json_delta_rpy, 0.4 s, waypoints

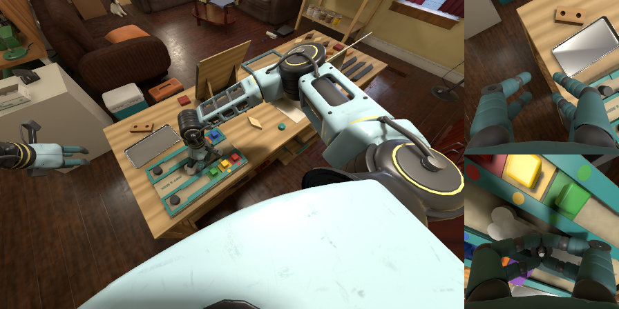R 415 -58 42, 0 0 -100, -64 77 0, 2, tips 19 -9 108, 19 9 108, -19 9 108, -19 -9 108. L 543 301 165, 40 -13 -90, -31 -95 0, 32, tips 19 24 131, 19 -23 131, -19 -24 131, -19 24 131. Base. Camera 112 -29 604, 42 -23 -88, -47 -88 0

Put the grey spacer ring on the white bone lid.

{"right": {"position": {"x": -0.2, "y": 0.6, "z": -4.5}, "grip": 0.00, "thumb": {"thumb_x": 0.0, "thumb_y": 1.0, "thumb_z": 0.0}, "index": {"index_x": 0.0, "index_y": -2.0, "index_z": -1.0}, "middle": {"middle_x": 0.0, "middle_y": -2.0, "middle_z": -2.0}, "ring": {"ring_x": 0.0, "ring_y": 3.0, "ring_z": -2.0}}, "left": {"position": {"x": 0.0, "y": -0.1, "z": 0.0}, "rotation": {"roll": 0.1, "pitch": 0.0, "yaw": 0.0}, "grip": 0.29, "thumb": {"thumb_x": 0.0, "thumb_y": 0.2, "thumb_z": 0.0}, "index": {"index_x": 0.0, "index_y": 0.0, "index_z": 0.1}, "middle": {"middle_x": 0.0, "middle_y": -0.8, "middle_z": 0.2}, "ring": {"ring_x": 0.0, "ring_y": 0.7, "ring_z": 0.2}}, "base": {"forward": 0.0, "left": -0.1, "turn_left": 0.0}}
